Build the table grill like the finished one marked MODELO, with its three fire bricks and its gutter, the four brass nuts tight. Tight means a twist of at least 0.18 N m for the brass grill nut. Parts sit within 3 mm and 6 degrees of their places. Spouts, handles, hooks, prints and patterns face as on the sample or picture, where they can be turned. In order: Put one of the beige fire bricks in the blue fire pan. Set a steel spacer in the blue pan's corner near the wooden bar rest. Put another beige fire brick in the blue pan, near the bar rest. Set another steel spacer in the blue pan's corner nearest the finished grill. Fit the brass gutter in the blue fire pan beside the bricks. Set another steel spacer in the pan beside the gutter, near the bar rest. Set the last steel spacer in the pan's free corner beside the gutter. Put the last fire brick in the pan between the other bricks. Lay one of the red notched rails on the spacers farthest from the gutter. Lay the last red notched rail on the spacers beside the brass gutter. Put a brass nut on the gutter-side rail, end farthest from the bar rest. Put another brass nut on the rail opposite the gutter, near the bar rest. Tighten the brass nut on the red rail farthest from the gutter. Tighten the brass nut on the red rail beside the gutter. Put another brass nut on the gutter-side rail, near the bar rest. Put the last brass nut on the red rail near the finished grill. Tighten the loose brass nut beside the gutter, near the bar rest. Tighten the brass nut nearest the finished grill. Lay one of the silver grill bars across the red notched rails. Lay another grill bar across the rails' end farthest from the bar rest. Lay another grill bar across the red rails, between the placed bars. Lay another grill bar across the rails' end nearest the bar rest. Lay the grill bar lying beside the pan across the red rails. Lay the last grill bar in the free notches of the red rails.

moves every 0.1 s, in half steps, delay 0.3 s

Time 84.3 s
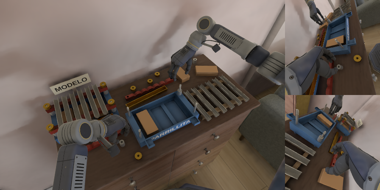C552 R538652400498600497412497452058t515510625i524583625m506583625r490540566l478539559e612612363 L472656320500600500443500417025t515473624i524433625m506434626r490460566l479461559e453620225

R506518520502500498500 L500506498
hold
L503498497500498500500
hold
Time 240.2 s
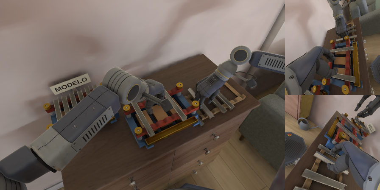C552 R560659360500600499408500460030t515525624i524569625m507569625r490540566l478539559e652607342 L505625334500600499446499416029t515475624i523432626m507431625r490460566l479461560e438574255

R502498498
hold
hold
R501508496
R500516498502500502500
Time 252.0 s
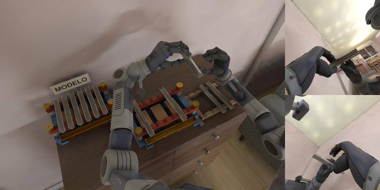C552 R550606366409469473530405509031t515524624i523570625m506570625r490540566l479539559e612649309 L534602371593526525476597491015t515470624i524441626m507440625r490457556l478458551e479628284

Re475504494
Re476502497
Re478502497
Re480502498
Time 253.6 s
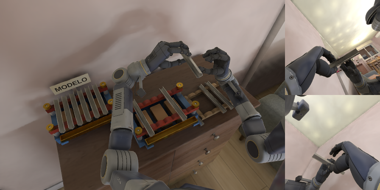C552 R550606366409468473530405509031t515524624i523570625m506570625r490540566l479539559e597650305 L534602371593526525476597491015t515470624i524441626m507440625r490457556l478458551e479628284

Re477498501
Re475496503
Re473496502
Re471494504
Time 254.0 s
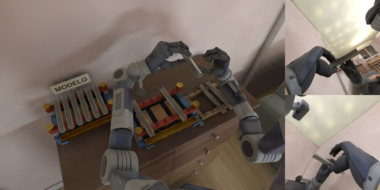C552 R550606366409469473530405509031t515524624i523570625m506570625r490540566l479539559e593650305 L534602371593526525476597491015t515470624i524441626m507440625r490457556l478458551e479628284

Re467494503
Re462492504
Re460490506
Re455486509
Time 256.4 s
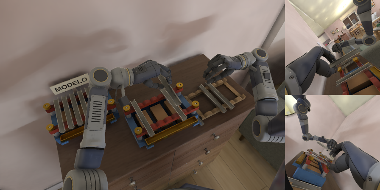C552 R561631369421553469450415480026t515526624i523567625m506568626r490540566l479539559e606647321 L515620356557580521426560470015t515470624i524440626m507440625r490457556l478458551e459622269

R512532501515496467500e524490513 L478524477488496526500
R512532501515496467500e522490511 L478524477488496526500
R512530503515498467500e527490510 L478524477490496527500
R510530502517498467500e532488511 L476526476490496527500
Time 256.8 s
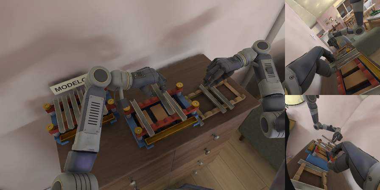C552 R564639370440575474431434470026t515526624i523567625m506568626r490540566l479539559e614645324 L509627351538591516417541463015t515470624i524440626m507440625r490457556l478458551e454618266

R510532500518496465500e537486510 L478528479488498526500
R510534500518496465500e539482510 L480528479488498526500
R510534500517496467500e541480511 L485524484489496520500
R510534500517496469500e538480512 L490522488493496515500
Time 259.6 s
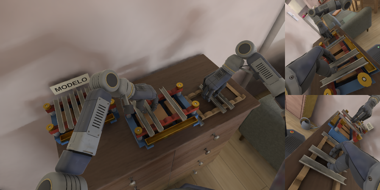C552 R571664373496600498411495455026t515526624i523567625m506568626r490540566l479539559e631638327 L500643344507600500411506455015t516470624i524440626m507440625r490457556l478458551e450611264

Ri500496500m500494499 Lt500502500i500499500m500498500
R500500498t500499500i500496500m500495500 Lt499503500i500497500m500497500
R500500498500500498500i500496500m500501500 Lt500503500i500496500m500496500
Ri500495500m500501500 Lt499504500i500493500m500495500r500501502l500501501
Rt500502500i501500500m500499500 L498498498t499504500i500495499r500503503l501503503
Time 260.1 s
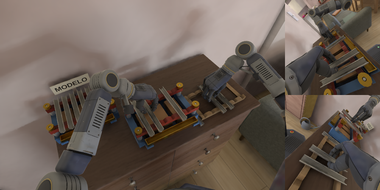C552 R571665373495600498411495455019t515529625i523564625m506563625r490540566l479539559e631638326 L500643344507600500411506455018t516472625i524439626m507439626r490457556l478458551e450611264

Rt501508498i500498499m500495499r500500499 L499494496t499505500r500501505l501502505
Rt501514497i499495498m499492498r500500497l500500497 L499482496r500501503l500501504
R500494498t501517495i498492497m499492496l501500497 L500468498t499504500r500500502l500500503
R500464498t501515495r500500497 L500456498500502502500r500499504l500499503
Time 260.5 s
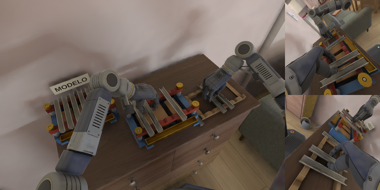C552 R571665373496600498411496455019t515528625i524561626m506563625r490540566l479539559e631638327 L500643344507600500411506456025t516474624i524433626m507434625r490458557l478459552e450611264

R498430498t501515495i499491497m500491496r500500497l501501498e522472531 L503450497501502506500t500498500r500500504
R495410495m500492497l500500498e543448548 L505448497501500506500t500496500l500500502
R488406491i499492498r500500497l500500498e540442554 L505452497501500506500
R465418482t501516496r499500497l500500498e512458550 L500458498501500506500i500501500r500501501
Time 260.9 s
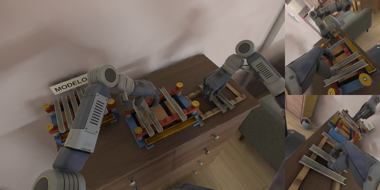C552 R571662373496600498411496455015t515530624i523561625m506560625r491540563l479539556e631637328 L499636344506600499410505456030t515478624i524432625m507433626r490459561l478461556e449608265

R441434471e484476546 L500468498501500504500r500501501l501500501
R422454465r500501497l500501498e468486542 L500482498
R412470461500502500500e461490539 Lr500500501l501500501
R411478458e455492537
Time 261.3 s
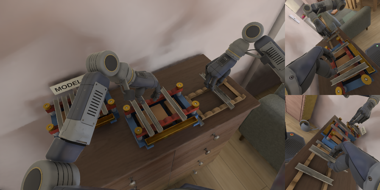C552 R568643371496600498411496455015t515530624i524560625m506560625r490540560l479540554e638627338 L500626344501600500410501456026t515474624i524432625m507433626r490459565l478460558e447602268

R413484459r500501498l500501499e451490536
R414492461e450492532
R420504462e452496524
R448518474r499502499
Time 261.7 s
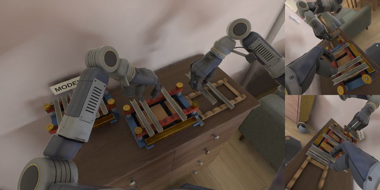C552 R549635363497600498411496455015t515530624i524560625m506560625r491541557l479541552e630624348 L500624344500600500410500456026t515474624i524433625m507433626r490460566l479460559e447600269

R478528489
R495522495
hold
hold
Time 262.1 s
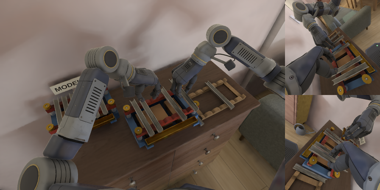C552 R533635357497600498411496455015t515530624i524560625m506560625r490542556l478542551e620623353 L500624344500600500410500456026t515474624i524433625m507433626r490460566l479461559e447600269

hold
hold
hold
R500504500500500498500
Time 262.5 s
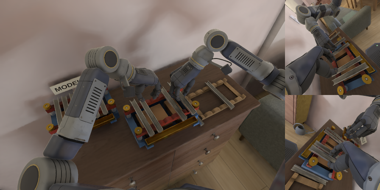C552 R531639356496600498411496455015t515530624i524560625m506560625r490543556l478542551e620624352 L500624344500600500410500456026t515474624i524433625m507433626r490460566l479461559e447600269

R500508500499500496500
R500510498499500496500
R500512498
R500510498
hold
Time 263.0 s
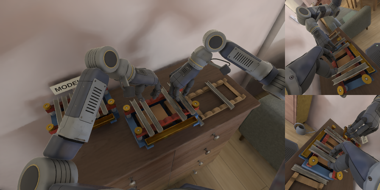C552 R531640356498600497411498455015t515530624i524560625m506560625r490543556l478542551e619624352 L500624344500600500410500456026t515474624i524433625m507433626r490460566l479461559e447600269

R503500497
hold
R500500498
hold
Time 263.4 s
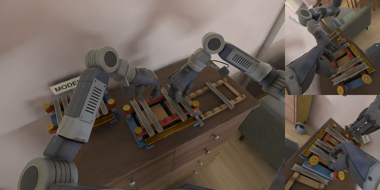C552 R531642356499600497410498455015t515530624i524560625m506560625r490543556l478542551e619625351 L500624344500600500410500456026t515474624i524433625m507433626r490460566l479461559e447600269

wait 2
Rt501508498i499496499m500496499
R500500498t500499500i500499500m500499500
Rt500498500i500502500m500502500
Rt500498500i500503500m500503500
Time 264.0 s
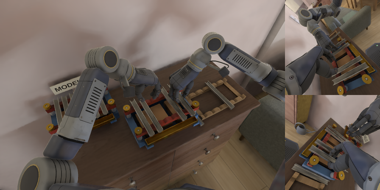C552 R531642356499600497411498455015t515530624i524560625m506560625r490543556l478542551e619625351 L500624344500600500410500456026t515474624i524433625m507433626r490460566l479461559e447600269

Rt500497500i500504500m500505500
Rt500497500i500504500m500505500
Rm500506501
Rt500499500m500506501
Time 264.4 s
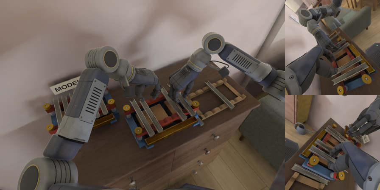C552 R531642356499600497411498455019t515527625i524562626m506561625r490543556l478542551e619625351 L500624344500600500410500456026t515474624i524433625m507433626r490460566l479461559e447600269

Rm500506502
Rm500507502
hold
Rm500507502
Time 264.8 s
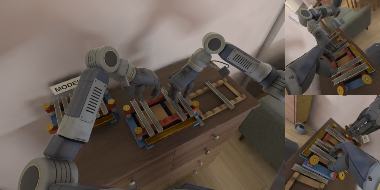C552 R532642356499600497410498455025t515525625i524566626m506563624r490543556l478542551e619625351 L500624344500600500410500456026t515474624i524433625m507433626r490460566l479461559e447600269

R500500498m500507502
R502500498m500508502
hold
R501498496
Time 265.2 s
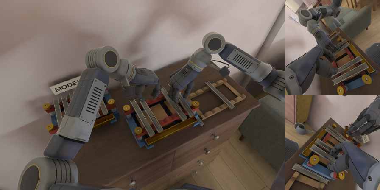C552 R532642357499600497410498456025t515525625i524566626m506564624r490543556l478542551e619625351 L500624344500600500410500456026t515474624i524433625m507433626r490460566l479461559e447600269

R505484495
R514460493
R536454487502502500500m500499500
R566474479502504500500t500501500i500501500m500497499r500499502l500499502
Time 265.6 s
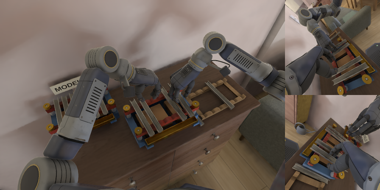C552 R532642356499600497410498455028t515525625i524566626m506568625r490543556l478542551e620625351 L500624344500600500410500456026t515474624i524433625m507433626r490460566l479461559e447600269

R588492472500504498500m500496499r500498506l500500503e559518455
R594500471500504498500t500502500r500498504l500499503e561522444 L503498497
R592506473500504498500r500497504l501497504e560524433
R588516472500504498500r500498504l501498504e567512427
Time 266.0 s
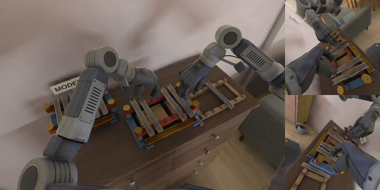C552 R542635353499600498410498457028t515525625i524567626m506569626r490543557l478541552e625625349 L500624344500600500410501456026t515474624i524433625m507433626r490460566l479461559e447600269

R581532475500504498500e559514415
R568554478e534530399
R547570482500502498500r500500502l500500502e509536400
R525578489500504498500e496532415
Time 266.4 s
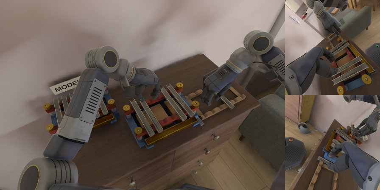C552 R560637348499600499408499460026t515526625i524567626m506567625r490540562l478539556e639629334 L500624344500600500410501456026t515474624i524433625m507433626r490460566l479461559e447600269

R509572496r500501501e498516442
R502554498502502498500r500501501e514496472
R502532498e519488490
R502512498e511494498
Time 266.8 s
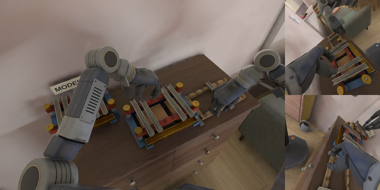C552 R571653344499600499407499463026t515526625i524567626m506567625r490539565l478539559e642637312 L500624343500600500410500456026t515474624i524433625m507433626r490460566l479461559e447600269

hold
hold
hold
Rt504502500i500504500m500501500
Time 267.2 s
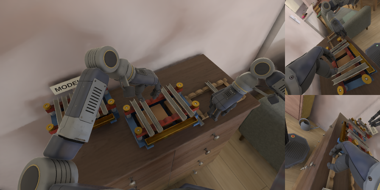C552 R571660344500600501407500463026t515526625i524567626m506567625r490540566l478539559e645636307 L500624344500600500410500456026t515474624i524433625m507433626r490460566l479461559e447600269

Rt528515497i501519501m500513504r500499505l501500501
Rt547534485i503546494m500540503r498509535l500499513
Rt547551468i503565477m499568489r494551554l492521540
Rt522559456i501551476m498565480r493595533l482564538
Rt497548461i500528481m498546475r492596498l481583512
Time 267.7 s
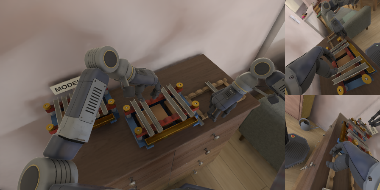C552 R571659344500600501407500463028t530533625i524578627m506574628r490539569l479539560e645636307 L500624344500600500410500456026t515474624i524433625m507433626r490460566l479461559e447600269

R500500498t488530475i500510491r498560477
Rt496510490i500503498m499511490l496526484
Rt498498504i501494505m499484509r500507495l500504496
Rt493488515i502484513m500426511r502462509l503477513 L495500495500500500500
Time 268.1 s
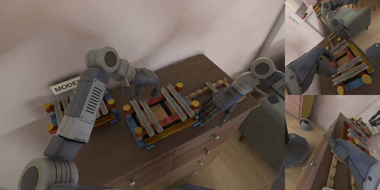C552 R573660345501600501407502464028t564596579i526637603m505641614r483624615l461607599e645636307 L500624344500600500410500456026t515474624i524433625m507433626r490460566l479461559e447600269

Rt483482519i503480515m501396476r505417487l512435509
Rt475481515i501478514m501418442r506414453l518420477
Rt479487507r503447441l514442454
Rt488491505i500490504r501487460l508479457
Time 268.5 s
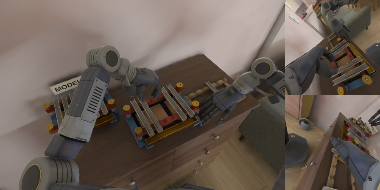C552 R572659345500600501407501464004t556596584i528629610m504599627r485609619l462608597e645636307 L500624344500600500410500456026t515474624i524433625m507433626r490460566l479461559e447600269

Rt496498499m500501493l503499483
Rt500498499m500500498r500501494l501501495
R498508498l500501497e506496501
R495526497t500499500m500500499e516488503
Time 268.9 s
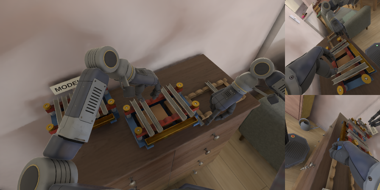C552 R571659344500600501407500463000t533579596i529610621m505540566r490537564l478537558e645636307 L500624344500600500410500456026t515474624i524433625m507433626r490460566l479461559e446600269

R493536503e513488507
R491532512e500498510
R485522521e489504522
R481508529
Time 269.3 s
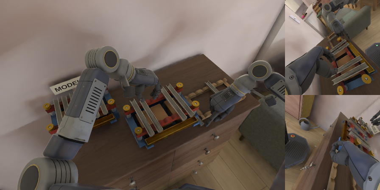C552 R571663345500600500407500463000t533578594i529609621m505540564r490537559l478538554e646634307 L500624343500600500410500456026t515474624i524433625m507433626r490460566l479461559e447600269

R480500535
R480498537
R486498526
R494498511
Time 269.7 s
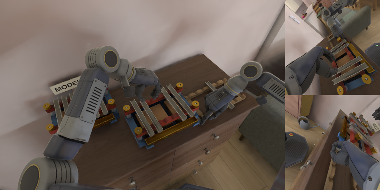C552 R567667350500600500407500463000t533578594i529609621m505540564r490537559l478538554e645634312 L500624344500600500410500456026t515474624i524433625m507433626r490460566l479461559e447600269

Ri499500500
hold
R503500497500500500500
R497500505
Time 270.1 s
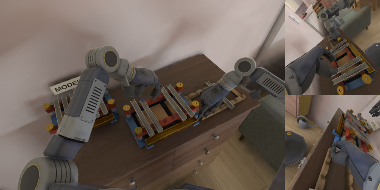C552 R565667356500600500407500463000t533578594i529609621m505540564r490537559l478538554e643634319 L500624344500600500410500456026t515474624i524433625m507433626r490460566l479461559e447600269

R489500520
R483500533
R480500537
R480498537
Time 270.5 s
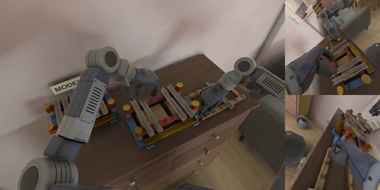C552 R564667357500600500407500463000t533578594i529609621m505540564r490537559l478538554e643634319 L500624343500600500410500456026t515474624i524433625m507433626r490460566l479461559e447600269

R482498537
R482498535
R482500535
R482500537
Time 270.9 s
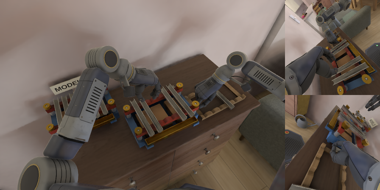C552 R560667365500600500407500463000t533578594i529609621m505540564r490537559l478538554e639632328 L500624344500600500410500456026t515474624i524433625m507433626r490460566l479461559e447600269

R480498537
R480498537
R480500535e482480537
R482500535
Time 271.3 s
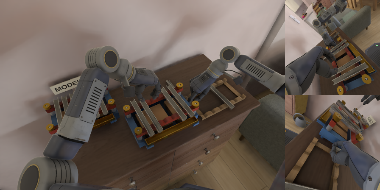C552 R556667374500600500407500463000t533578594i529609621m505540564r490537559l478538554e636630336 L500624344500600500410500456026t515474624i524433625m507433626r490460566l479461559e447600269

R482498535
R482498535
R483498533
R489484524500500500500
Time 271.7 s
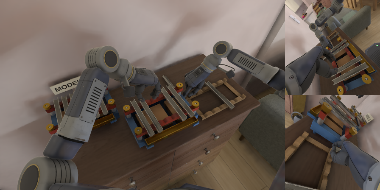C552 R551667383500600500407500463000t533578594i529609621m505540564r490537559l478538554e632626344 L500624344500600500410500456026t515474624i524433625m507433626r490460566l479461559e447600269

R498460510500498500500
R494446507500496500500
R477446511500496500500
R457460519500496500500e464464541
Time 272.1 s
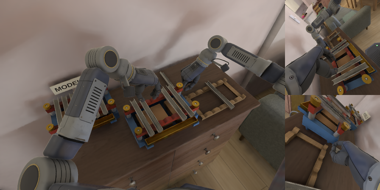C552 R548665389500600500407500463000t533578594i528609621m505540564r490537559l478538554e627623350 L500624344500600500410500456026t515474624i524433625m507433626r490460566l479461559e447600269

R443484527500494500500e448466542
R434498531e435472537
R432502530502496500500e428474531
R441502526502494500500e431474524
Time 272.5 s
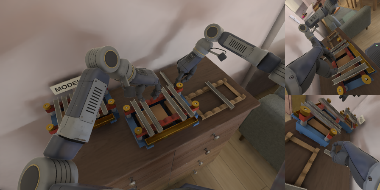C552 R542655393500600500408500460000t533578594i528609621m505540564r490537559l478538554e623616357 L500624343500600500410500456026t515474624i524433625m507433626r490460566l479461559e447600269

R453500520e441478518
R469500512
R487498503
R500498500
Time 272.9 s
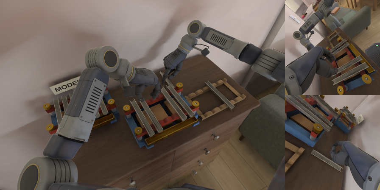C552 R528656400500600499410500456000t533578594i528609621m505540564r490537559l478538554e609610364 L500624344500600500410500456026t515474624i524433625m507433626r490460566l479461559e446600269

hold
hold
hold
hold
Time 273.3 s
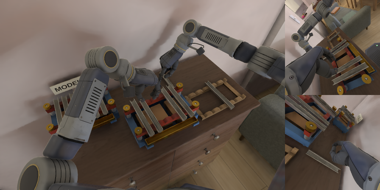C552 R525656402500600500410500456000t533578594i528609621m505540564r490537559l478538554e604609365 L500624343500600500410500456026t515474624i524433625m507433626r490460566l479461559e446600269

R501498496500498500500t500493508i500500501m500499504
Rt497472524i498499502m500499522r500501501l501500501
Rt491443532i496496503m500526553r500500502l501500502
Rt487427523i496496502m501559556r500501505
Rt486437508m501559538l500501504
Rt489459497m501541511l500501503
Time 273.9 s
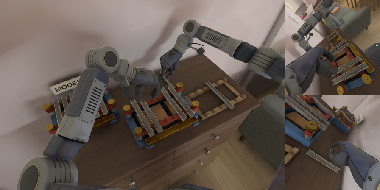C552 R525656401500600500410500456000t532571603i528610622m505538570r490537559l478538554e604609365 L500624344500600500410500456026t515474624i524433625m507433626r490460566l479461559e446600269

Rt494480496m500520500r500501501
Rr500501501
Rl501500501
Rr500501501
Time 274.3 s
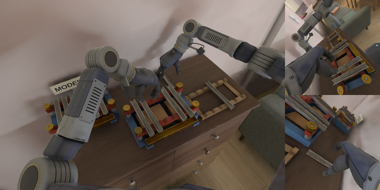C552 R525656401500600500410500456094t516493625i524606624m506598626r490538564l478539558e604609365 L500624344500600500410500456026t515474624i524433625m507433626r490460566l479461559e446600269

R500500498t500509501i499487501m500491499r500501501
R502504498t500516502i499483502m500488500r500501501
R502506498t500515501i500485501m500488500
R502508498499502504500t500512500i500488500m500487500
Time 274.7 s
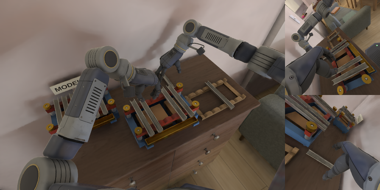C552 R525656401500600500410500456096t515488623i524605624m506606625r490539565l479539559e604609365 L500624344500600500410500456026t515474624i524433625m507433626r490460566l479461559e446600269

R503508497497502505500t500510500i500489500m500488500
R505506497497500505500t500513500i500489500m500488500
R504506499499500506500t500512500i500488500m500488500
R502508498497500505500t500510500i500488500m500488500
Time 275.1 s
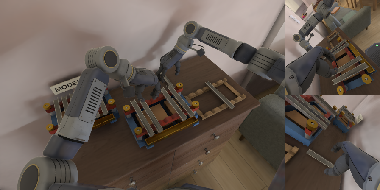C552 R525658402498600499410498456067t515506625i524586625m506589625r490540566l479539560e604610365 L500624344500600500410500456026t515474624i524433625m507433626r490460566l479461559e446600269

R503508497497502505500t500509500i500495500m500488500
R501506496497502505500t500508500i500494500m500495500
R502506498499500506500t500503500m500495500
R503506497499500506500t500504500
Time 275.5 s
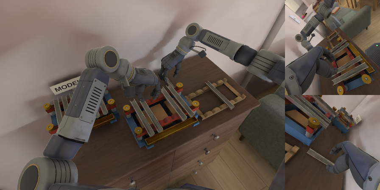C552 R525659402494600497410493456039t515519625i524571626m506574625r490540566l479539560e604611364 L500624344500600500410500456026t515474624i524433625m507433626r490460566l479461559e446600269

R505508497497500505500t500504499i500498499m500496499
R502508498497500505500t500502500i500500499m500499500
R500506498497500505500i500501500
R503506497497502505500
